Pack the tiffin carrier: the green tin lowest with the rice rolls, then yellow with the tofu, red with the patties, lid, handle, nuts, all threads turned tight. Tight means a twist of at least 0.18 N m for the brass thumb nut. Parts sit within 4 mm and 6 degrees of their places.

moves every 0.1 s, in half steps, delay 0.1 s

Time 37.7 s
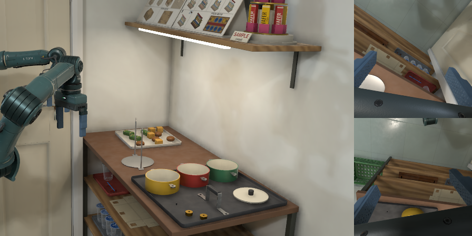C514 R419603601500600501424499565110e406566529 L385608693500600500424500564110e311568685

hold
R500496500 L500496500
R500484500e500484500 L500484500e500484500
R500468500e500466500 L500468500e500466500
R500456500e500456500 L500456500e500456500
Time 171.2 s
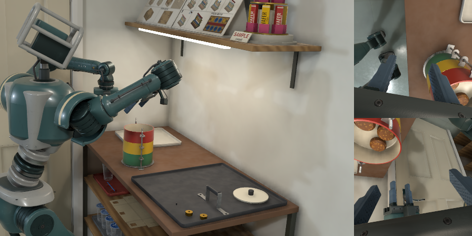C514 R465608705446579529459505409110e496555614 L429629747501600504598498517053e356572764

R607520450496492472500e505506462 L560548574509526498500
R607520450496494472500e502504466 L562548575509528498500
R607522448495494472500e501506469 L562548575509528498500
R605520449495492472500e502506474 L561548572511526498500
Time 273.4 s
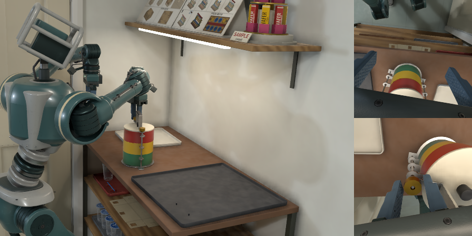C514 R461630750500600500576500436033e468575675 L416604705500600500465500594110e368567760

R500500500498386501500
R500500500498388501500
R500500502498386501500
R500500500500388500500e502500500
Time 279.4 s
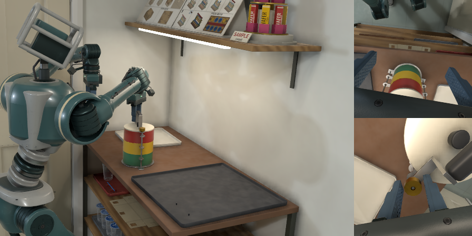C514 R461631750500600500483500401033e466573676 L416604705500600500465500594110e368567760

R500500500500388502500
R500500500498388500500
R500500500498388500500e500502500
R500500500500386502500
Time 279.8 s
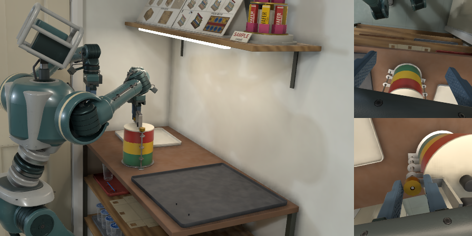C514 R461631750500600500561500421033e467574676 L416604705500600500465500594110e368567760

R500500500500386502500
R500500500498386501500
R500500502498388501500
R500500502498386501500
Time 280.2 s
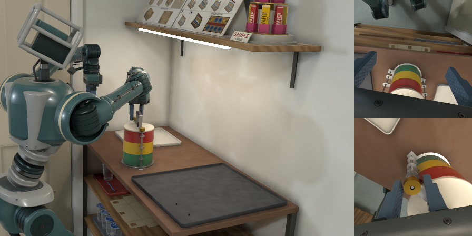C514 R461631750500600500600500493033e468576676 L416604705500600500465500594110e368567760

R500500500500388502500
R500500500500388500500
R500500500500386500500
R500500500498388501500
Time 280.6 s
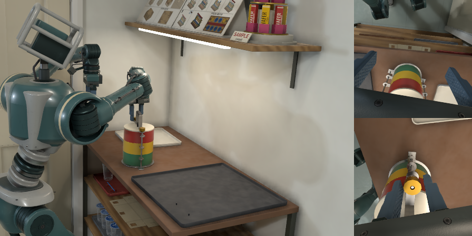C514 R461631750500600501572499570033e469578676 L416604705500600500465500594110e368567760

R500500500498388501500
R500500500498388501500
R500500500498386500500
R500500500498386500500
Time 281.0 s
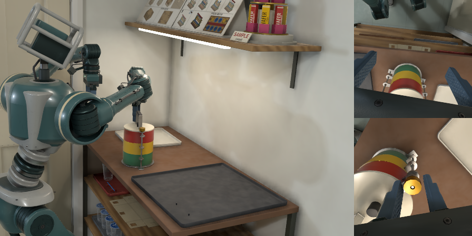C514 R461631750500600500497500600033e469579676 L416604705500600500465500594110e368567760

R498500500498386501500
R500500500498386501500
R500500500500386502500
R500500500500386502500
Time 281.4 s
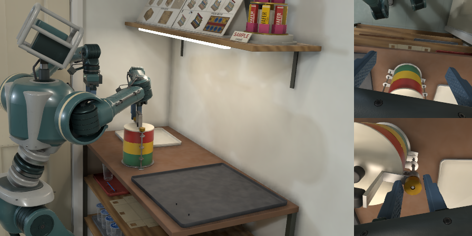C514 R461631750500600500424500564033e470581676 L416604705500600500465500594110e368567760

R500500500498394501500
R500500500498434500500
hold
hold
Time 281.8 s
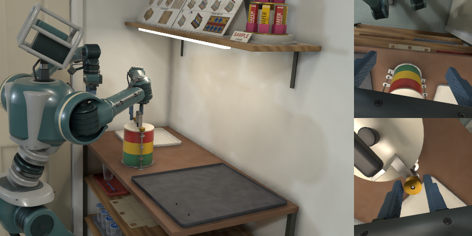C514 R460631750500600500402500519033e470582676 L416604705500600500465500594110e368567760

R502500500500500500500
hold
hold
hold
R498498500500500500467
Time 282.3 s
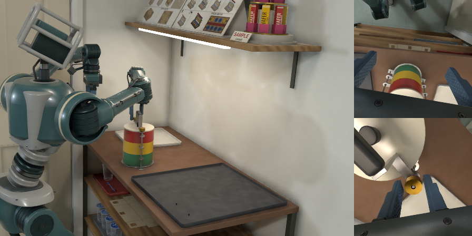C514 R461631750500600500402500519033e470582676 L416604705500600500465500594110e368567760

hold
hold
hold
R500500500500506500500
